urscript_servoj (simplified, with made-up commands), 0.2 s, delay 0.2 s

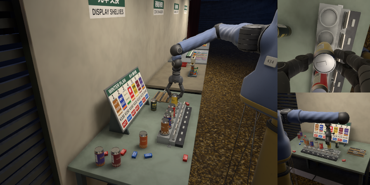R joints 89 119 -108 127 -75 -12 -47, 237 -707 181, 0 -1 -100, -81 59 -1, 42, tips 0 -33 176, 15 31 178, -15 32 178. Torso joints 913. Base. Camera 997 533 797, -32 -87 -38, -94 35 -1
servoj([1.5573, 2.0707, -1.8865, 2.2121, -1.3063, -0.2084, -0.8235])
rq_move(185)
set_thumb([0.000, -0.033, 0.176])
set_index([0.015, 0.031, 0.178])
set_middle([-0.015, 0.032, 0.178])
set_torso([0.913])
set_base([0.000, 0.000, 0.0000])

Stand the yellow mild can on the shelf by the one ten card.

servoj([1.4951, 1.9872, -1.8897, 2.2459, -1.2436, -0.2259, -0.6460])
rq_move(210)
set_thumb([0.000, -0.024, 0.174])
set_index([0.015, 0.025, 0.176])
set_middle([-0.015, 0.025, 0.177])
set_base([0.000, 0.000, -0.0006])
